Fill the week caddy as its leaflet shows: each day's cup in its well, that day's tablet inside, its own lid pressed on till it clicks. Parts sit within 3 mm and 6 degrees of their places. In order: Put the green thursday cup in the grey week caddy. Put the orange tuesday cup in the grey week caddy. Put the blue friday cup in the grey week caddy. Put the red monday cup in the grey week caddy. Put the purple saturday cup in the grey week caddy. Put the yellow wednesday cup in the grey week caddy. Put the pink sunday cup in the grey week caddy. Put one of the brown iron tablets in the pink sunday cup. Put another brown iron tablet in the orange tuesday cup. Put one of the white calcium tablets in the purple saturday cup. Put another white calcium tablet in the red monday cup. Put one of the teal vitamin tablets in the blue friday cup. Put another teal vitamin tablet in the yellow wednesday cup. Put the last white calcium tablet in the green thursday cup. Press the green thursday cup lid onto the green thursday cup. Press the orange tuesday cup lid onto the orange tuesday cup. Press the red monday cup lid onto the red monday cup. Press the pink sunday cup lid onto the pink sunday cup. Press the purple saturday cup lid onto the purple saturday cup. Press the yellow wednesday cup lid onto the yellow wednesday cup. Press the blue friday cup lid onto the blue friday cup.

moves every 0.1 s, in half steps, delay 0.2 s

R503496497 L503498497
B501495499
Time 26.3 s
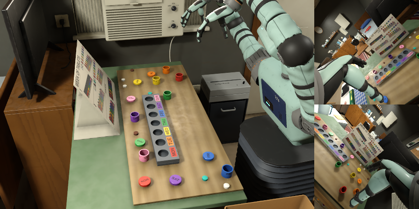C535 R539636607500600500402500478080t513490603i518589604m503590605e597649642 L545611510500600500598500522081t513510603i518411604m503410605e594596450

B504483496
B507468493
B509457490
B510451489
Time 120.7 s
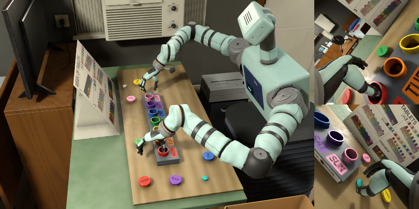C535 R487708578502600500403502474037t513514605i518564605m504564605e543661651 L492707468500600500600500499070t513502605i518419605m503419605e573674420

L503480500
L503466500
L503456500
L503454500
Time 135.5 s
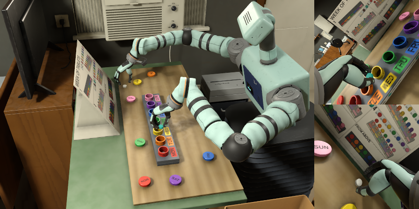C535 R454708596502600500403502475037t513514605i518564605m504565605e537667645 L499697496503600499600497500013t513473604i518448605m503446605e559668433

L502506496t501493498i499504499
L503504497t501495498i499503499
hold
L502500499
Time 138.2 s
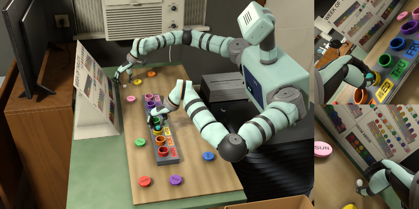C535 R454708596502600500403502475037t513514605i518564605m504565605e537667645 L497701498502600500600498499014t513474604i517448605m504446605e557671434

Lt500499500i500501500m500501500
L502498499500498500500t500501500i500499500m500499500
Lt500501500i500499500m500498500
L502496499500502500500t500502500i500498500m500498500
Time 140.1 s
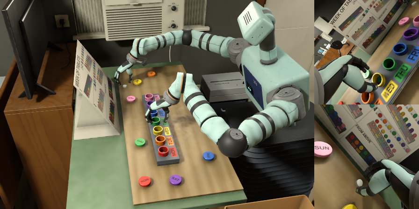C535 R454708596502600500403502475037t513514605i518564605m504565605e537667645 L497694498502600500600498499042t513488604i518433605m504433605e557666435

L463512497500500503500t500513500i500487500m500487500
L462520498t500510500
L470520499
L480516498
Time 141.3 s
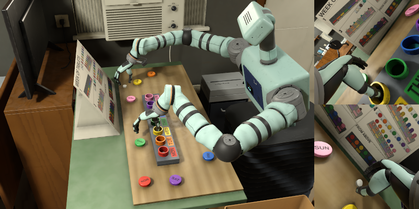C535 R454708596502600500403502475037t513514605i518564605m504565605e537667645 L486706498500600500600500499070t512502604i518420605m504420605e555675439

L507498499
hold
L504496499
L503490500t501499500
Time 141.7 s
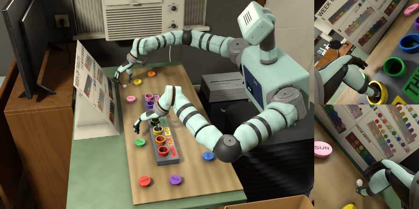C535 R454708596502600500403502475037t513514605i518564605m504565605e537667645 L487707498500600500600500499070t512502604i518420605m504420605e555676439

L503478500
L503466500
L503458500
L503456497t500501500
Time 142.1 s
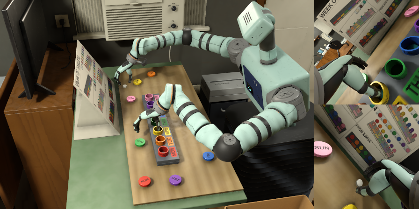C535 R454708596502600500403502475037t513514605i518564605m504565605e537667645 L487704498500600500600500499069t513502604i518420605m504420605e555675439

L503462497e494490505
L503472500
hold
hold
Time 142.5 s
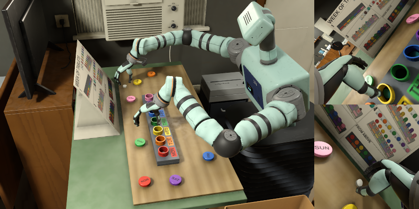C535 R454708596502600500403502475037t513514605i518564605m504565605e537667645 L487696498500600500600500499070t513502604i518420605m504420605e554671439

L503496497
hold
hold
hold
R502514499t500506500i500494500m500494500 L494500487500514500500t500494500i500505500m500505500
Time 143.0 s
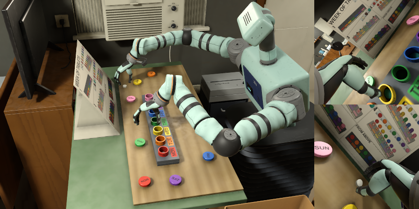C535 R454708596502600500403502475037t513514605i518564605m504565605e537667645 L487695498500600500600500499070t513502604i518420605m504420605e553670439

R502530499t500511500i500488500m500489500 L484502474501528502500
R502526499t500512500i500487500m500488500 L479502468501532502500i500505500m500505500
R502512499t500504500i500498500m500497500 L480502467500534500500t500495500i500503500m500502500
Rt500505498i499496498m500498499 L483508470500534500500t500499500i500501500
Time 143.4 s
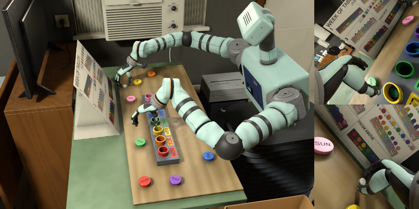C535 R454712596502600500403502475023t513521605i518557606m504557605e537669645 L484696495500600500599500486061t513498604i518424605m504424605e555672437

Rt501509497i499493498m500497499 L485516476501532502500
Rt501510497i500491498m500496499 L488524482500532500500
Ri500493499m500496499 L491528486500532500500
L496530493500530500500
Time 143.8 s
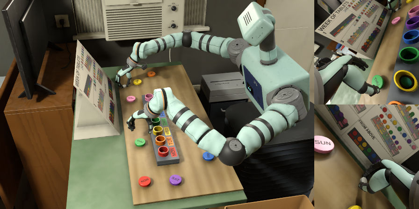C535 R454713596501600500403501475014t513527604i517553605m503554605e537670645 L480699489500600500592500461058t513496604i518426605m504425605e557676435

L500530497498524501500
L502516499498514501500
R506498501
R506476501
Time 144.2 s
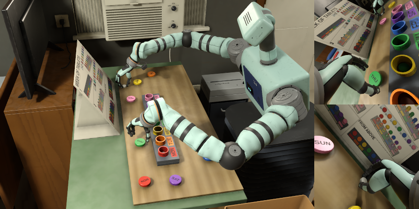C535 R454713596501600500403501475013t513527604i518552605m503553605e537670645 L479706487500600500582500443058t513496604i518426605m504425605e558681436

R505450496502498499500
R512426480500496500500t500505499i500497499m500498499
R524422460500496500500
R536446434500496500500
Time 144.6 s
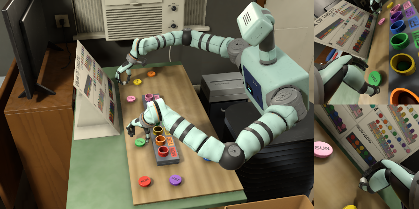C535 R455703594501600500404501474013t513526604i518552605m503553605e537666644 L479706487500600500582500442058t513496604i518426605m504425605e558682436

R542474413500494500500
R544490406500494500500
R547494406500494500500t500507498i499496498
R549496405t501508498i499495498
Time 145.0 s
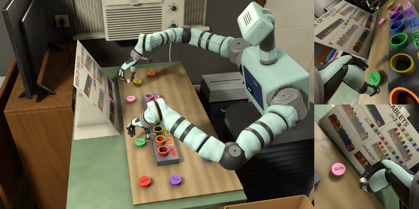C535 R462696579501600500404501470014t513526604i518552605m503553605e535663642 L479706487500600500582500442058t513496604i518426605m504425605e558682436

R549496405499496498500
R549496405499494498500m500497499
R547498406500494500500i500495499
R547498406500494500500
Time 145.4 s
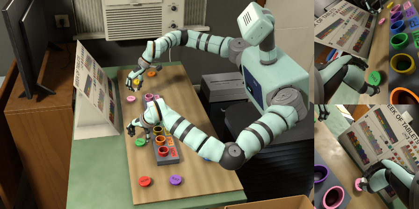C535 R474696556501600500406501467013t513526604i517552605m503553605e528662630 L479706487500600500582500442058t513496604i518426605m504425605e558682436

R547496406500494500500e476490434
R548496408500494500500
R548496408500494500500
R547498406499494498500
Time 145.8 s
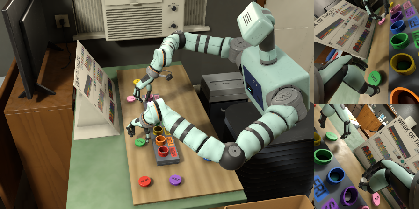C535 R484696535501600501407502463013t513526604i518552605m503553605e523660616 L479706487500600500582500442058t513496604i518426605m504425605e558682436

R545500410497494500500
R537504428498496501500
R527510451
R516510476500498500500t500506499i500496499m501498500
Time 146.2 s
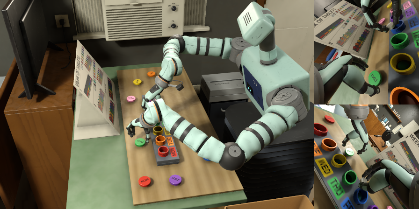C535 R492697517502600501409502459013t513526604i518552605m503553605e521659603 L479706487500600500582500442058t513496604i518426605m504425605e558682436

R506508495t500505499i500497499
R501504502
R503502503m500498499
R503500503
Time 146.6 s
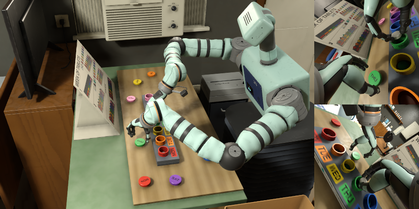C535 R495700512502600501409502458014t513526604i518552605m504553605e520660597 L479706487500600500582500442058t513496604i518426605m504425605e558682436

R501500502
hold
hold
hold
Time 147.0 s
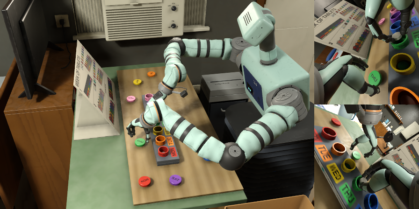C535 R495700512502600501409502458014t513526604i518552605m504553605e520660597 L479706487500600500582500442058t513496604i518426605m504425605e558682436

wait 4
R503498503 L503496503
hold
R503496503
hold
L501498502
hold
L503496503e498476494
Le501452486
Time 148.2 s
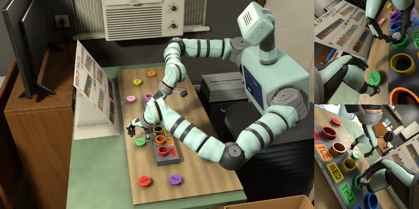C535 R495700513502600501409502458014t513526604i518552605m504553605e520660597 L479706487500600500582500442058t513496604i518426605m504425605e558682436

Le501440486
Le501438492
Le499440496
Le498442501
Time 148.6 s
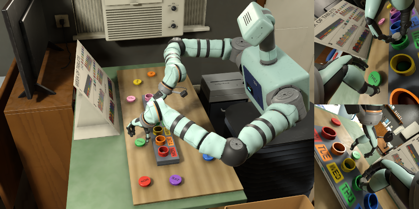C535 R495700513502600501409502458014t513526604i518552605m504553605e520660597 L479706487500600500582500442058t513496604i518426605m504425605e558673433

Le499444506
Le496458508
L503496500
Rt502506498
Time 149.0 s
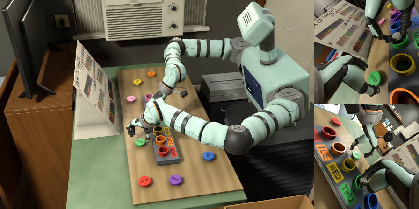C535 R495700513502600501409502458014t513526604i518552605m504553605e520660597 L479706487500600500582500442058t513496604i518426605m504425605e559657433

hold
hold
hold
hold
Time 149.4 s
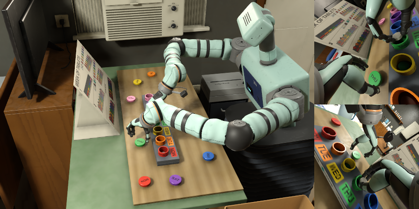C535 R495700513502600501409502458014t514526604i518552605m504553605e520661597 L479706487500600500582500442058t513496604i518426605m504425605e559657432

Rt500505499
hold
hold
R501502504
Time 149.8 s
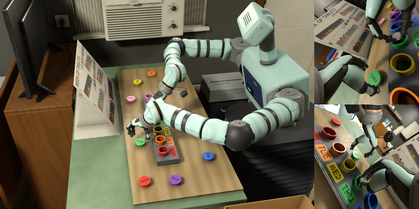C535 R495700513502600501409502458014t514526604i518552605m504553605e520661597 L479706487500600500582500442058t513496604i518426605m504425605e559657432

R501506504498500501500
hold
R503500503
hold
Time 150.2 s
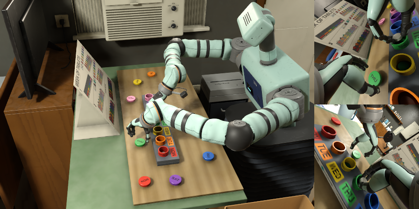C535 R495701513501600501409501458014t514526604i518552605m504553605e520661598 L479706487500600500582500442058t513496604i518426605m504425605e559657432

hold
Rt500504499
R501496502500498500500t500501500i500499500m500499500
Rt500499500i500501500m500501500
R503496500500502500500t500499500i500502500m500502500
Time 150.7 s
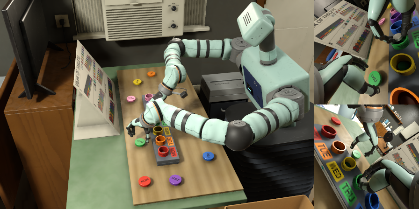C535 R495702513501600501409501458014t514526604i518552605m504553605e520662598 L479706487500600500582500442058t513496604i518426605m504425605e559657432

R503492500t500498500i500502500m500503500
R501484502t500498500i500503500m500503500
R503476503t500494500i500506500m500505500
R503470503t500489500i500511500m500510500
